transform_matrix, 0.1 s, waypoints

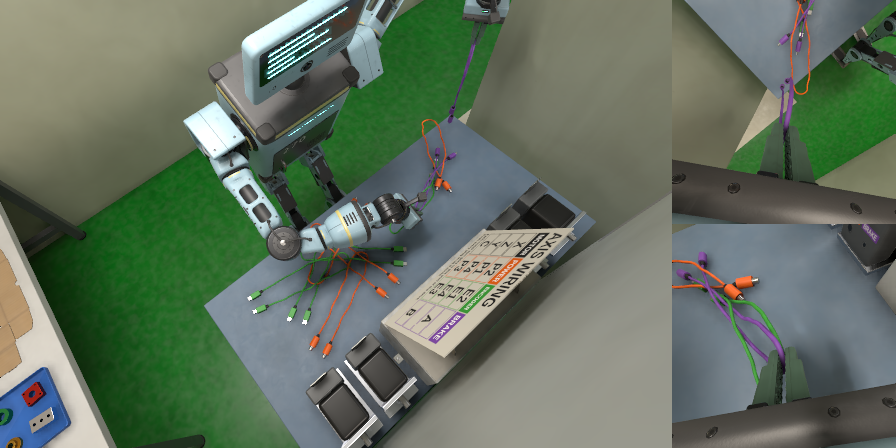R 502 138 86, 11 63 -77, 99 -17 0, 6. L 303 520 423, -2 3 -100, -82 -58 0, 5. Base. Camera 807 -381 1198, -37 23 -90, 64 76 -7
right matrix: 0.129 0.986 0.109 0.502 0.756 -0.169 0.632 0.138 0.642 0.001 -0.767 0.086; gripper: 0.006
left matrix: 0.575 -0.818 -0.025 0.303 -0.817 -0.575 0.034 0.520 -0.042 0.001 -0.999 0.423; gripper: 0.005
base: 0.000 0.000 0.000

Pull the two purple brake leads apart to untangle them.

right matrix: 0.130 0.985 0.112 0.502 0.762 -0.172 0.625 0.138 0.635 0.005 -0.773 0.086; gripper: 0.000
left matrix: 0.573 -0.819 -0.032 0.303 -0.818 -0.574 0.042 0.520 -0.053 0.002 -0.999 0.423; gripper: 0.000
base: -0.001 0.000 0.000
